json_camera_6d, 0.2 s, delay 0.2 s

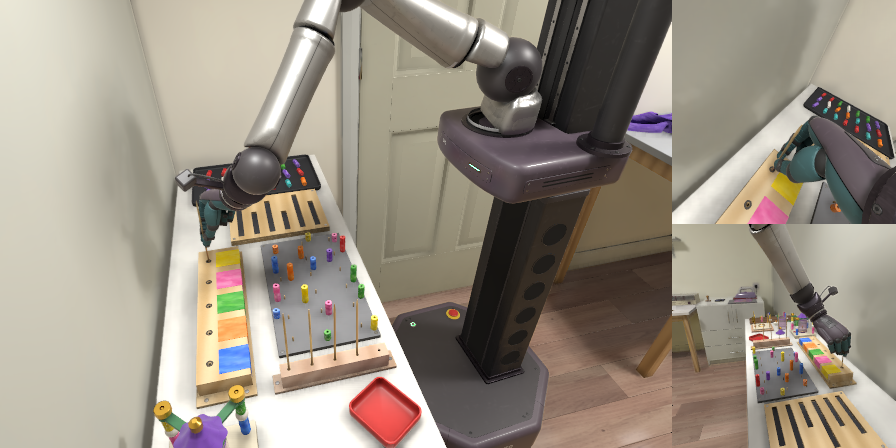R -258 29 859, -31 85 44, -48 -53 70, 0, tips 15 40 125, 16 54 126, 6 44 69, -10 41 61, -21 41 55. Base. Camera 611, -1 -81 -59
{"arm": {"position": [-0.258, 0.029, 0.859], "rotation": [-0.822, -0.002, -0.570, -0.481, -0.534, 0.696], "gripper": 0.000, "thumb": [0.015, 0.040, 0.125], "index": [0.016, 0.054, 0.126], "middle": [0.006, 0.044, 0.069], "ring": [-0.010, 0.041, 0.061], "little": [-0.021, 0.041, 0.055]}, "base": [0.000, 0.000, 0.000]}

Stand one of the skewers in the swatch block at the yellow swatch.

{"arm": {"position": [-0.258, 0.044, 0.870], "rotation": [-0.820, -0.009, -0.572, -0.480, -0.534, 0.696], "gripper": 0.000, "thumb": [0.016, 0.046, 0.123], "index": [0.016, 0.049, 0.124], "middle": [0.006, 0.044, 0.069], "ring": [-0.010, 0.041, 0.061], "little": [-0.021, 0.041, 0.055]}, "base": [0.000, 0.000, 0.000]}
